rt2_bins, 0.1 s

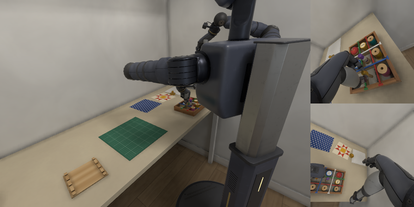R 478 -150 401, 0 0 -100, 98 19 0, 96, tips 15 -12 123, 21 106 124, 4 106 125, -13 107 122, -28 104 102. L 452 -21 70, 0 -1 -100, -64 77 0, 3, tips 15 -35 124, 15 -61 125, 7 -45 63, -10 -43 56, -22 -42 51. Base. Camera -426 489 542, 87 -27 -42, -32 -95 -6

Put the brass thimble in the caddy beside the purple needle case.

0 128 128 128 128 128 128 0 128 128 128 128 128 128 128 128 128 128 128 128 128 128 128 128 128 127 129 129 129 254 128 128 128 128 128 128 128 128 128 128 128 128 128 128 128 128 128 128
